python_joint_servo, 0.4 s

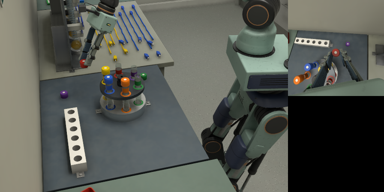R joints 30 37 28 100 10 24 -53, 647 -7 196, 42 27 -86, 56 -83 1, 30. Torso joints 421. Camera 462 1125 853, -2 -80 -59, -100 3 -1
arm.servo_j([0.529, 0.643, 0.485, 1.747, 0.172, 0.419, -0.926])
arm.gripper.move(0.030)
torso.move(0.421)

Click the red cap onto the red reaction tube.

arm.servo_j([0.753, 0.411, 0.633, 2.091, 0.294, 0.323, -0.993])
arm.gripper.move(0.000)
